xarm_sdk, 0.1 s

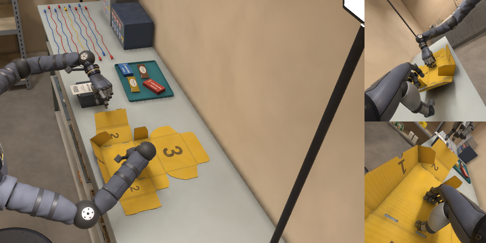R 598 -85 17, 1 1 -100, -1 100 1, 58, tips 14 10 124, 20 83 125, 4 82 125, -12 83 122, -27 85 109. L 549 218 132, 6 -38 -92, -23 90 -38, 43, tips 16 -8 117, 15 -88 119, 6 -43 82, -10 -39 70, -21 -38 61. Base. Camera 215 -1194 1260, 36 68 -64, 92 -39 10
right.set_servo_cartesian([598.4, -85.2, 17.0, 179.6, 0.7, -179.6])
right.set_gripper_position(510)
right.move_thumb(14.1, 10.0, 124.0)
right.move_index(20.4, 83.1, 125.3)
right.move_middle(3.7, 82.0, 124.9)
right.move_ring(-12.4, 82.8, 121.7)
right.move_little(-27.3, 84.8, 109.0)
left.set_servo_cartesian([549.4, 218.0, 132.3, -157.6, -1.7, -166.1])
left.set_gripper_position(379)
left.move_thumb(16.1, -7.6, 116.5)
left.move_index(15.1, -87.6, 119.0)
left.move_middle(5.8, -43.3, 82.5)
left.move_ring(-9.8, -38.6, 70.0)
left.move_little(-20.6, -38.3, 60.6)
base.move(0.0, 0.0, 0.0)

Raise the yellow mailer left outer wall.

right.set_servo_cartesian([598.6, -87.5, -4.5, 180.0, 0.0, -179.6])
right.set_gripper_position(482)
right.move_thumb(15.5, 13.5, 123.9)
right.move_index(20.7, 83.4, 125.8)
right.move_middle(3.7, 81.4, 125.0)
right.move_ring(-12.5, 82.6, 121.7)
right.move_little(-27.2, 85.8, 109.1)
left.set_servo_cartesian([552.9, 217.7, 130.1, -157.7, -1.9, -166.1])
left.set_gripper_position(774)
left.move_thumb(15.1, 10.4, 123.5)
left.move_index(19.1, -102.6, 125.0)
left.move_middle(3.8, -94.3, 126.5)
left.move_ring(-13.8, -86.6, 123.0)
left.move_little(-24.6, -64.3, 106.6)
